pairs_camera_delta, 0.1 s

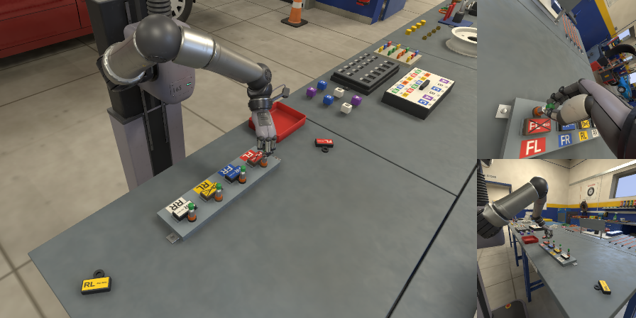R 76 -23 915, -4 73 68, 21 67 -71, 5, tips 13 29 104, 20 47 106, 6 47 105, -9 36 47. Base. Camera 1524, 4 -74 -68

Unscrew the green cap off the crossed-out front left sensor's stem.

position x=-1 y=+0 z=+1 rotation rx=+1.5 ry=-23.9 rz=-22.0 grip=-5 thumb thumb_x=+1 thumb_y=+9 thumb_z=-3 index index_x=-1 index_y=-5 index_z=-2 middle middle_x=-1 middle_y=-3 middle_z=-2 ring ring_x=+0 ring_y=+0 ring_z=+0 | base forward=+0 left=+0 turn_left=+0.0
